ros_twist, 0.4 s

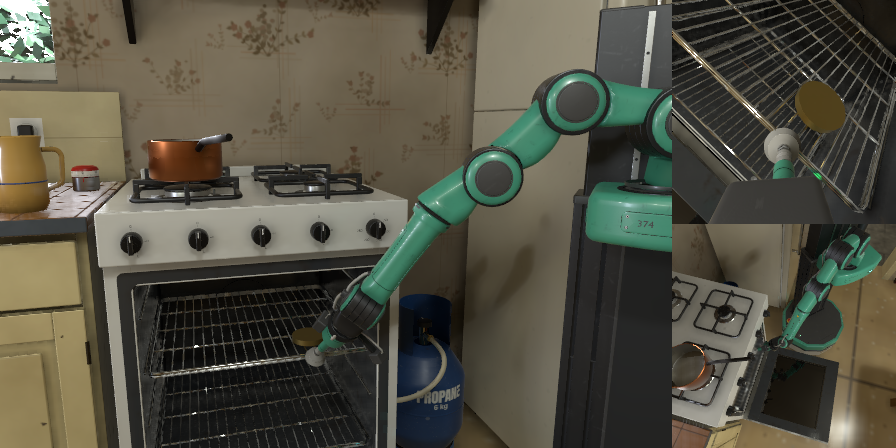R 120 -623 283, -37 -64 -67, -89 5 45, 40. Camera 1010 -57 793, -85 -48 -19, -49 87 0

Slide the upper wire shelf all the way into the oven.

twist: {linear: {x: 0.095, y: 0.122, z: 0.062}, angular: {x: 0.00, y: 0.00, z: 0.00}}
gripper: {position: 0.040}
